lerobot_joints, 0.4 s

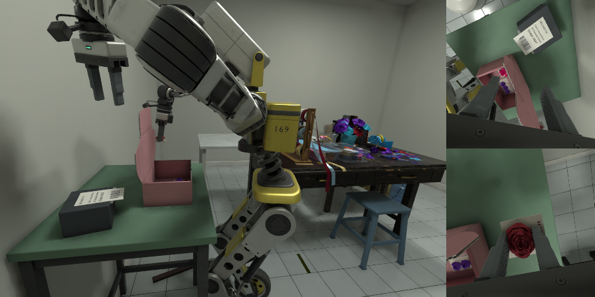R joints 111 33 -107 105 -82 75 -129, 454 -100 958, 16 6 -99, 31 -95 0, 32. L joints 145 67 -112 98 -57 106 -70, 371 323 1150, 7 -20 -98, 96 -27 12, 58. Torso joints 362. Base. Camera 23 772 1169, 14 -95 -26, -99 -16 4
{"right_j1.pos": 110.9, "right_j2.pos": 33.0, "right_j3.pos": -106.7, "right_j4.pos": 104.6, "right_j5.pos": -81.7, "right_j6.pos": 74.8, "right_j7.pos": -128.8, "right_grip.pos": 29, "left_j1.pos": 144.8, "left_j2.pos": 66.9, "left_j3.pos": -111.6, "left_j4.pos": 98.1, "left_j5.pos": -56.9, "left_j6.pos": 106.1, "left_j7.pos": -70.4, "left_grip.pos": 52, "t1.pos": 361.9, "forward.pos": 0.0, "left.pos": 0.0, "turn_left.pos": 0.0}

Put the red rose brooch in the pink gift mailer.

{"right_j1.pos": 113.2, "right_j2.pos": 24.6, "right_j3.pos": -105.7, "right_j4.pos": 114.3, "right_j5.pos": -82.2, "right_j6.pos": 73.3, "right_j7.pos": -111.0, "right_grip.pos": 27, "left_j1.pos": 144.7, "left_j2.pos": 66.7, "left_j3.pos": -111.6, "left_j4.pos": 98.0, "left_j5.pos": -57.0, "left_j6.pos": 106.0, "left_j7.pos": -70.5, "left_grip.pos": 52, "t1.pos": 362.1, "forward.pos": 0.0, "left.pos": 0.0, "turn_left.pos": 0.0}
